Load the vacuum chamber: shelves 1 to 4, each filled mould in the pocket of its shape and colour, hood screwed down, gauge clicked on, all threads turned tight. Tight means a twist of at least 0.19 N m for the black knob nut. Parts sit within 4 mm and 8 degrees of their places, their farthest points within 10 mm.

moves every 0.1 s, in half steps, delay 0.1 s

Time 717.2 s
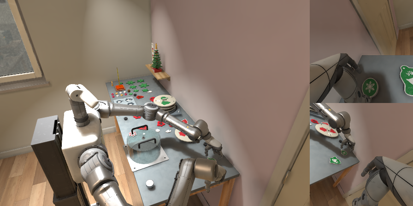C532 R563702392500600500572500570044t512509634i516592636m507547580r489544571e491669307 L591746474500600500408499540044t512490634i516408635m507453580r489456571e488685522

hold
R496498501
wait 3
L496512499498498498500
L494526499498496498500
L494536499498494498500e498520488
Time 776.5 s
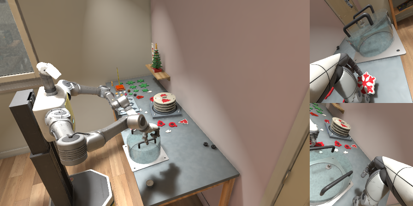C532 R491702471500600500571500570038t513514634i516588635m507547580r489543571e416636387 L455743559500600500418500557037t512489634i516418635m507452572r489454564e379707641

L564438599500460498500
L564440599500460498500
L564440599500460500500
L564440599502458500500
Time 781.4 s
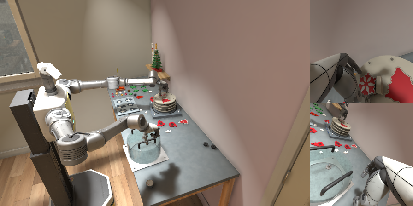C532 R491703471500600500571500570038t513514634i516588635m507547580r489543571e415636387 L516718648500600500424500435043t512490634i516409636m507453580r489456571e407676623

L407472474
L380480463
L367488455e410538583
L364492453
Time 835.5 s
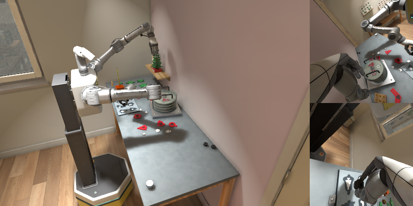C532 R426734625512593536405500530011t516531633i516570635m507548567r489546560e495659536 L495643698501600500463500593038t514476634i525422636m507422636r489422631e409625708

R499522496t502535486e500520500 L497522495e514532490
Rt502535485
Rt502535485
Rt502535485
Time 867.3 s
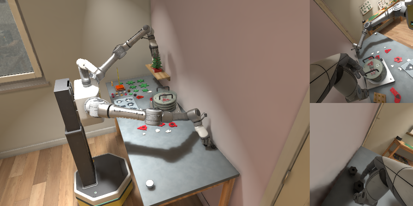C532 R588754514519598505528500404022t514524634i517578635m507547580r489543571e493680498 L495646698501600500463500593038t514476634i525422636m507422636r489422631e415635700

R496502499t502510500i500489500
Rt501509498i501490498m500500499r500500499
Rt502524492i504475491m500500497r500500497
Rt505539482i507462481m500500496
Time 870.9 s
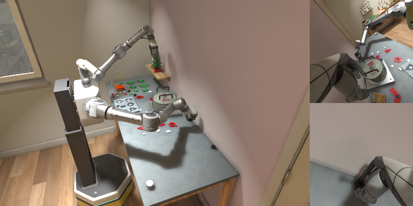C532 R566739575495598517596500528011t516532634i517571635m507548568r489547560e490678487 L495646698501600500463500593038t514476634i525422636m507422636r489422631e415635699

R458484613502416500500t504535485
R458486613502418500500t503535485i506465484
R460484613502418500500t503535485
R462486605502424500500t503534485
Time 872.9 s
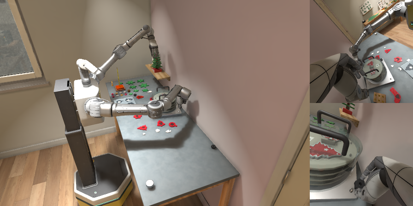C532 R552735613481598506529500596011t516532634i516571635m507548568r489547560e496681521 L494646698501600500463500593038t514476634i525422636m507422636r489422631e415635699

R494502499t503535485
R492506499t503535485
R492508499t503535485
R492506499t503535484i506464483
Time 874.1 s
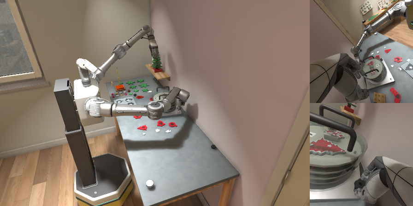C532 R549740614481598506529500596011t516532634i516571635m507548568r489547560e496682520 L495646698501600500463500593038t514476634i525422636m507422636r489422631e414635700

R498510498t502534486
R498510498t502534485
R498508498t502534485
R496508497t502534485
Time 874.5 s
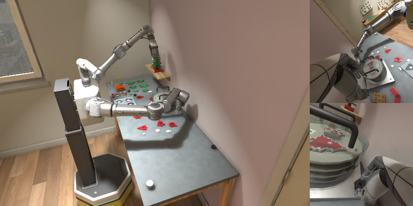C532 R549742614481598506529500596011t516532634i516570635m507548568r489547560e496684520 L494646698501600500463500593038t514476634i525422636m507422636r489422631e414635700

R496508497t502534485
R498508498t502535485
R498508498t502535485
R498506498t502535485
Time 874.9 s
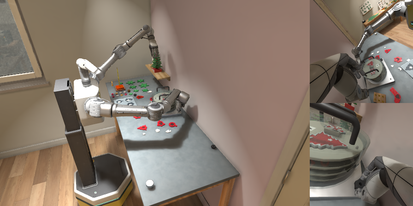C532 R549744614481598506529500596011t516532634i516570635m507548568r489547560e496685521 L494646698501600500463500593038t514476634i525422636m507422636r489422631e414635700

Rt502535485
Rt502535485
Rt502535485
Rt502535485
R498502498t500520493i503479493
R498496500498500498500t500502500i500498500
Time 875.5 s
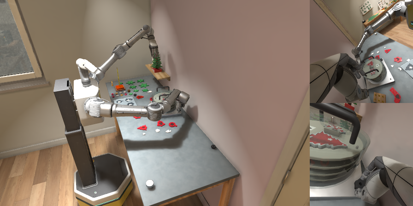C532 R549744614481598506529500596011t516532634i516570635m507548568r489547560e496685521 L494646698501600500463500593038t514476634i525422636m507422636r489422631e414635700

R500494500t500499500i500501500
hold
R492496501i500501500
R479496503t500501500i500501500
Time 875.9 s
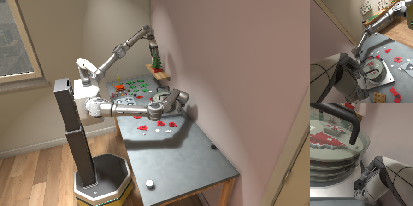C532 R550744614482598505529500596015t515529634i516572635m507548568r489547560e496685521 L495646698501600500463500593038t514476634i525422636m507422636r489422631e414635700

R473496502t500500499i500502500
R479498493
R500498484
R532498479t500498500m500499503r500499503
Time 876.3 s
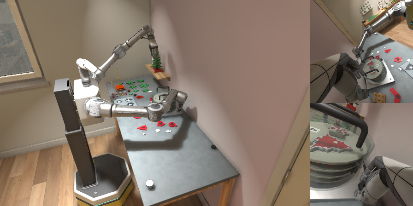C532 R546744614482598505529500596017t515529633i516576635m507548568r489547560e496685517 L494646698501600500463500593038t514476634i525422636m507422636r489422631e414635700

R545498487
R535500507i500495499r500499502
R505500523
R467496527t500500501i500499500m500500503r500499502e500494510
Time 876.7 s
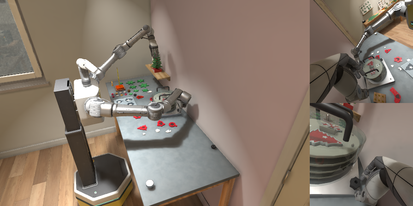C532 R553744614482598505529500596017t515527633i516574635m507547571r489546563e496685523 L495646698501600500463500593038t514476634i525422636m507422636r489422631e414635700

R452496511m500500505r500498504e500490476
R459498488r500499504
R490498472t501505499
R527498470m500500502r500500502
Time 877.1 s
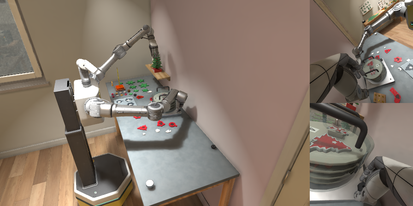C532 R546744614483598505529500596018t515527634i516575635m507547575r489544567e496684518 L494646698501600500463500593038t514476634i525422636m507422636r489422631e415635699

R543500484t500501500m500500502
R535500507t500499500i500495499
R504498525i500495499
R468496525i500498500m500500501r500500501
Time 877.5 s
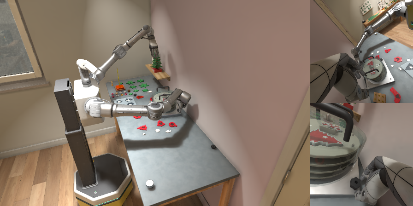C532 R553744615482598505529500596018t515526634i516574635m507547577r489544568e496685524 L495646698501600500463500593038t514476634i525422636m507422636r489422631e415635699

R452498509t500501500i500500501m500500502r500500502
R459498488
R490500472t501505500
R529500470e499500508
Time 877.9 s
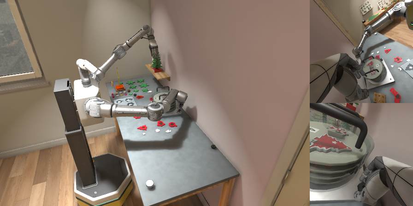C532 R546744614483598505529500596018t515527634i516575636m507547579r489544570e496685518 L494646698501600500463500593038t514476634i525422636m507422636r489422631e415635699

R545500485t500501500i500499499
R535500507t500499500i500495498
R504500525i500496499
R468496525i500499500m500500501r500499501
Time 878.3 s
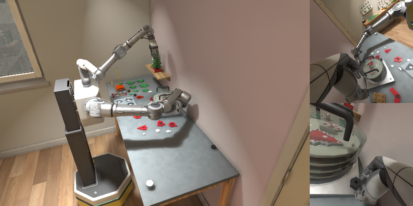C532 R553745615482598505529500596017t515527634i517574635m507547579r489544570e496685525 L495646698501600500463500593038t514476634i525422636m507422636r489422631e415635699

R452496509
R459496488t501505499
R490498472t501505499
R527498470
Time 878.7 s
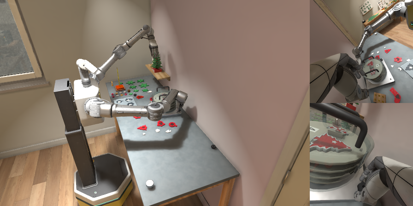C532 R546744615483598505529500596017t515527634i517574635m507547580r489543571e496684519 L494646698501600500463500593038t514476634i525422636m507422636r489422631e415635699

R543500484t500500501
R535500507
R504498525i500496499
R468496525e500494510
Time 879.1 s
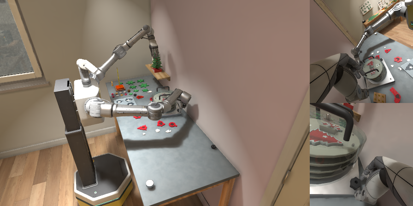C532 R553744615482598505529500596018t515526635i517574635m507547580r489543571e496685524 L495646698501600500463500593038t514476634i525422636m507422636r489422631e415635699

R452498509t500501499i499500500
R459498488t501505499
R490498472t501505499
R527498470
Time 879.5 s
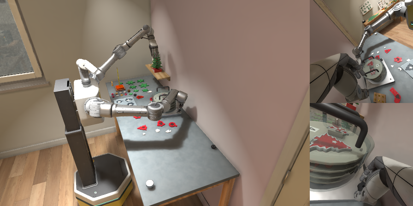C532 R546744614483598505529500596018t515527634i516576635m507547580r489543571e496684518 L494646698501600500463500593038t514476634i525422636m507422636r489422631e415635699

R545500485t500501500i500498500
R535500507t500499500
R504498525i501495499
R468496525i500499500
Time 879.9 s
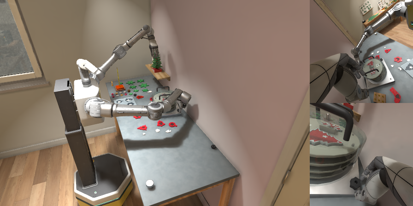C532 R553744615482598505529500596017t515527634i516574635m507547580r489543571e496685525 L495646698501600500463500593038t514476634i525422636m507422636r489422631e415635699

R452498509
R459498488e501496468
R490500472t501505500e499496478
R527498470
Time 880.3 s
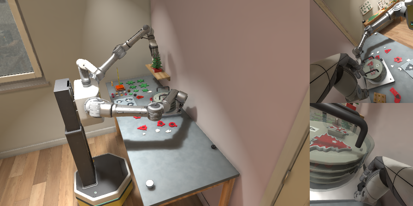C532 R546744614483598505529500596018t515526634i516574636m507547580r489543571e496684519 L494646698501600500463500593038t514476634i525422636m507422636r489422631e415635700

R543500484t500501500
R535500507i500495499
R504500525t500499500i500495499
R468496525i500499500
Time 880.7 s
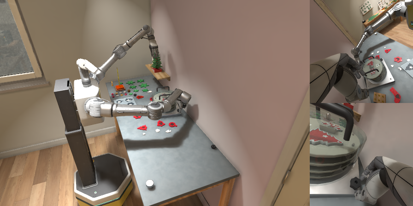C532 R553745614482598505529500596016t515528634i516574636m507547580r489543571e496685523 L495646698501600500463500593038t514476634i525422636m507422636r489422631e415635700

R452496509
R459498488t501505499
R490498472t501505499
R529498470
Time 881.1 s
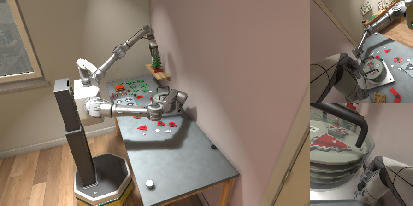C532 R546744614482598505529500596017t515527634i516575636m507547580r489543571e496684518 L494646698501600500463500593038t514476634i525422636m507422636r489422631e414635700

R545498485t500501500
R535500507t500499500i500495499
R504498525i500495499
R467496527i500499499e500496512
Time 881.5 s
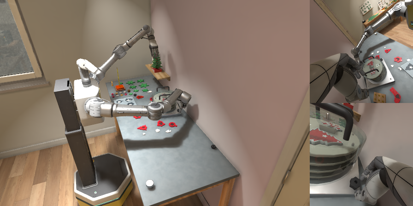C532 R553745615482598505529500596017t515527634i516574635m507547580r489543571e496685525 L495646698501600500463500593038t514476634i525422636m507422636r489422631e415635700

R450496509e503490480
R457498487t501505500i500501500
R490500472t501506500
R529500470t501502500
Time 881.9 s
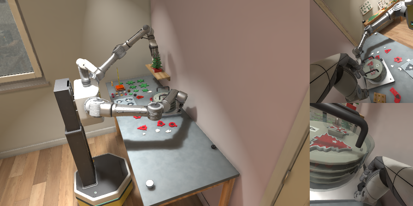C532 R546744615483598505529500596017t515527634i516574635m507547580r489543571e496683519 L494646698501600500463500593038t514476634i525422636m507422636r489422631e414635700

R545500485
R535500507t500499500i500495500
R515498521i500496500
R502496514i500499500
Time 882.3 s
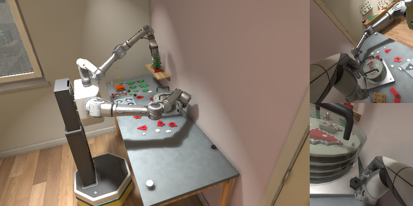C532 R554745615482598505529500596016t515528634i517574636m507547580r489543571e496685525 L495646698501600500463500593038t514476634i525422636m507422636r489422631e414635700

hold
hold
hold
R473498506
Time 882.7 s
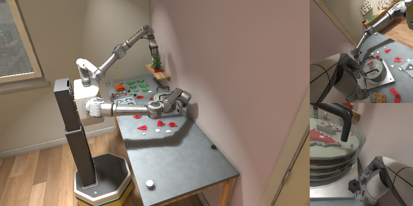C532 R554745615482598505529500596017t515527634i517574635m507547580r489543571e496685526 L495646698501600500463500593038t514476634i525422636m507422636r489422631e414635700

R450496511
R452496497
R475498478502502500500t501505499e502496472
R513498470t501504499
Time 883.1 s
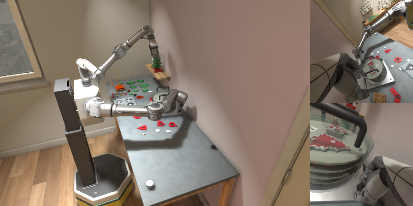C532 R547745615483598505529500596018t514526634i517574635m507547580r489543571e496684520 L494646698501600500463500593038t514476634i525422636m507422636r489422631e414635700

R540498478t500501500
R541500498
R521498519i500495499
R482496528
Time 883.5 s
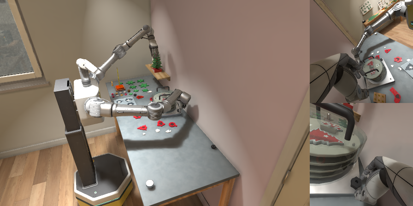C532 R553745613482598506530500596017t515528634i517575636m507547580r489543571e496684522 L495646698501600500463500593038t514476634i525422636m507422636r489422631e414635700

R453496519i500499500
R452498497500500500500
R475498478t501506499i499501500
R515498470
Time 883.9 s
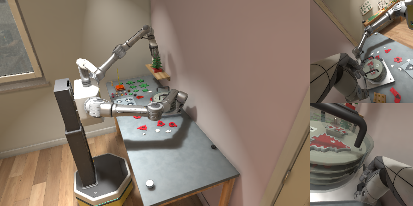C532 R546745614482598506530500595017t515527634i517574635m507547580r489543571e496684518 L494646698501600500463500593038t514476634i525422636m507422636r489422631e414635700

R542500478t500501500
R541500498t500499500i500497500
R519498519i500496499
R482496528i500498500e499494522
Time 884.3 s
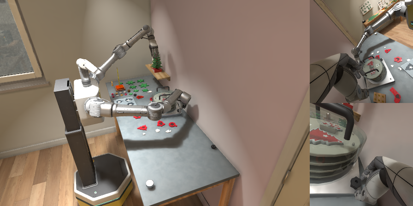C532 R553745614481598506530500596017t515527634i516575635m507547580r489543571e496685524 L495646698501600500463500593038t514476634i525422636m507422636r489422631e414635700

R455496519
R452498497
R473498476t501506500
R513500468
